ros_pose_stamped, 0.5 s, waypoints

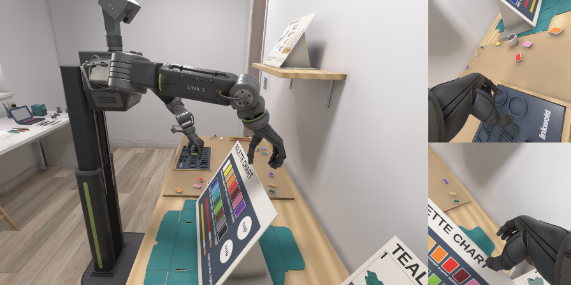R 609 -492 290, -16 1 -99, 97 21 -15, 47, tips 13 9 104, 18 69 105, 3 69 105, -11 69 102, -23 71 91. L 386 17 70, -9 6 -99, -84 53 10, 30, tips 13 -10 105, 13 -69 106, 5 -36 62, -9 -34 55, -18 -33 50. Base. Camera 478 -1075 563, 0 93 -36, 100 1 3
right_pose: {position: {x: 0.6092, y: -0.4917, z: 0.2903}, orientation: {x: -0.628, y: -0.774, z: 0.048, w: 0.063}}
right_gripper: {position: 0.0466}
right_thumb: {thumb_x: 0.0126, thumb_y: 0.0094, thumb_z: 0.1045}
right_index: {index_x: 0.0177, index_y: 0.0687, index_z: 0.1052}
right_middle: {middle_x: 0.0034, middle_y: 0.0685, middle_z: 0.1052}
right_ring: {ring_x: -0.0105, ring_y: 0.0688, ring_z: 0.1021}
right_little: {little_x: -0.0230, little_y: 0.0708, little_z: 0.0915}
left_pose: {position: {x: 0.3859, y: 0.0168, z: 0.0699}, orientation: {x: 0.484, y: -0.874, z: -0.046, w: 0.025}}
left_gripper: {position: 0.0298}
left_thumb: {thumb_x: 0.0128, thumb_y: -0.0102, thumb_z: 0.1047}
left_index: {index_x: 0.0128, index_y: -0.0689, index_z: 0.1057}
left_middle: {middle_x: 0.0054, middle_y: -0.0362, middle_z: 0.0623}
left_ring: {ring_x: -0.0087, ring_y: -0.0342, ring_z: 0.0553}
left_little: {little_x: -0.0182, little_y: -0.0329, little_z: 0.0504}
base: {forward: 0.0000, left: 0.0000, turn_left: 0.000}

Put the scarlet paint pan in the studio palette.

right_pose: {position: {x: 0.6090, y: -0.4918, z: 0.2902}, orientation: {x: -0.628, y: -0.774, z: 0.047, w: 0.063}}
right_gripper: {position: 0.0465}
right_thumb: {thumb_x: 0.0125, thumb_y: 0.0097, thumb_z: 0.1045}
right_index: {index_x: 0.0176, index_y: 0.0688, index_z: 0.1051}
right_middle: {middle_x: 0.0035, middle_y: 0.0687, middle_z: 0.1052}
right_ring: {ring_x: -0.0105, ring_y: 0.0694, ring_z: 0.1017}
right_little: {little_x: -0.0227, little_y: 0.0703, little_z: 0.0914}
left_pose: {position: {x: 0.4287, y: -0.1288, z: 0.0614}, orientation: {x: 0.225, y: -0.974, z: 0.001, w: 0.001}}
left_gripper: {position: 0.0297}
left_thumb: {thumb_x: 0.0125, thumb_y: -0.0095, thumb_z: 0.1047}
left_index: {index_x: 0.0128, index_y: -0.0695, index_z: 0.1058}
left_middle: {middle_x: 0.0054, middle_y: -0.0362, middle_z: 0.0624}
left_ring: {ring_x: -0.0087, ring_y: -0.0342, ring_z: 0.0547}
left_little: {little_x: -0.0180, little_y: -0.0329, little_z: 0.0504}
